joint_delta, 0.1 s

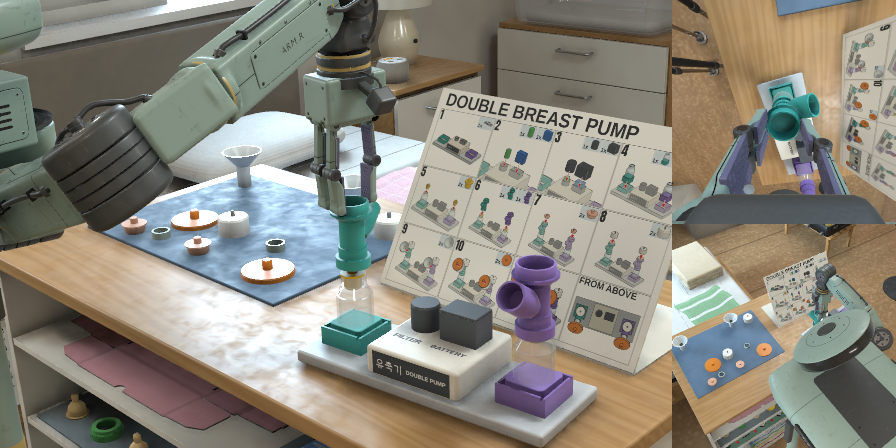R joints 105 108 -65 106 115 -107 -71, 511 -311 219, 0 0 -100, 98 -17 0, 41. Torso joints 619. Base. Camera -326 -1173 634, 64 68 -35, 71 -70 -5

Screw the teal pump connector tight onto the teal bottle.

R503489494512491506503489 B500500500
